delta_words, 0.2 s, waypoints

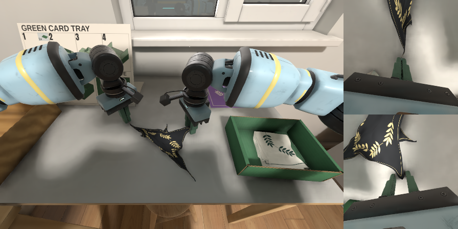R 66 359 289, 1 100 0, -35 0 94, 28. L -165 352 321, 0 100 0, -70 0 -72, 2. Base. Head 0 46. Camera 1153, 0 72 70, 100 0 0

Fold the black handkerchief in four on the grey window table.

R down 2 cw 1 L right 1 up 1 tipaway 0 open 1 B500500500 E500497
